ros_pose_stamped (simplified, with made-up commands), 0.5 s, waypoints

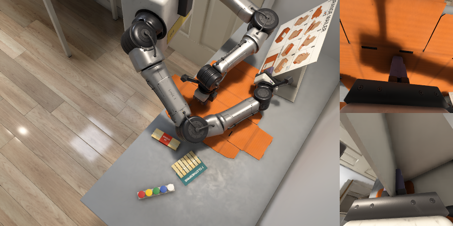R 517 72 931, -7 99 -12, 86 0 -51, 3. L 317 -179 875, 2 2 -100, 20 98 2, 0. Base. Camera 428 -807 1893, -18 44 -88, 88 47 6
right_pose: {position: {x: 0.5174, y: 0.0719, z: 0.9309}, orientation: {x: -0.637, y: -0.392, z: -0.307, w: 0.588}}
right_gripper: {position: 0.0029}
left_pose: {position: {x: 0.3170, y: -0.1786, z: 0.8750}, orientation: {x: 0.102, y: 0.995, z: 0.008, w: 0.009}}
left_gripper: {position: 0.0000}
base: {forward: 0.0000, left: 0.0000, turn_left: 0.000}

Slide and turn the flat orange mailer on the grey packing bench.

right_pose: {position: {x: 0.5209, y: 0.0828, z: 0.9272}, orientation: {x: -0.644, y: -0.394, z: -0.310, w: 0.577}}
right_gripper: {position: 0.0000}
left_pose: {position: {x: 0.3054, y: -0.1821, z: 0.8558}, orientation: {x: 0.102, y: 0.995, z: -0.002, w: 0.002}}
